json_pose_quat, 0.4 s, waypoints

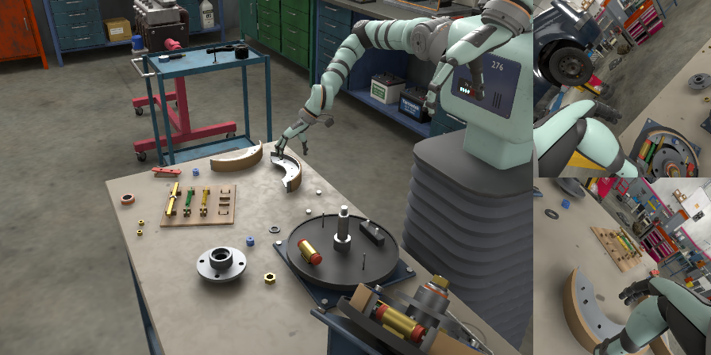R 357 -431 79, 0 0 -100, 98 -19 0, 68, tips 13 -2 105, 20 80 106, 5 79 106. L 443 279 528, 0 0 -100, -100 0 0, 81, tips 13 10 103, 18 -89 104, 3 -90 105. Base. Camera 983 794 814, -34 -79 -51, -91 41 -3
{"right": {"position": [0.357, -0.431, 0.079], "rotation": [0.000, -0.771, -0.637, 0.001], "gripper": 0.068, "thumb": [0.013, -0.002, 0.105], "index": [0.020, 0.080, 0.106], "middle": [0.005, 0.079, 0.106]}, "left": {"position": [0.443, 0.279, 0.528], "rotation": [0.001, -0.707, 0.707, 0.002], "gripper": 0.081, "thumb": [0.013, 0.010, 0.103], "index": [0.018, -0.089, 0.104], "middle": [0.003, -0.090, 0.105]}, "base": [0.000, 0.000, 0.000]}

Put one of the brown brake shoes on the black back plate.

{"right": {"position": [0.355, -0.435, 0.023], "thumb": [0.013, -0.001, 0.105], "middle": [0.005, 0.080, 0.106]}, "left": {"position": [0.444, 0.279, 0.528]}}
